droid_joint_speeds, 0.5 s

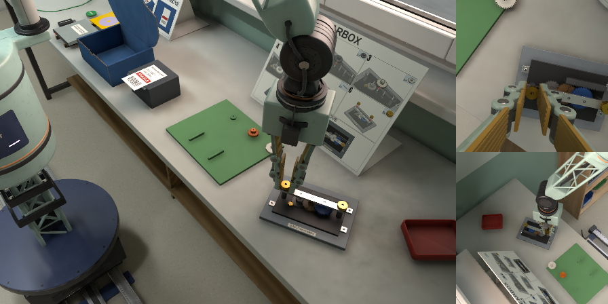R joints -34 51 98 0 31 -85, 704 459 81, 0 0 -100, 87 49 0, 20. Torso joints 159. Camera 1051 0 757, -53 44 -72, 64 77 0

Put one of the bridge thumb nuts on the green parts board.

[0.00, 0.00, 0.00, 0.00, 0.00, -1.54, 0.92, 0.000]
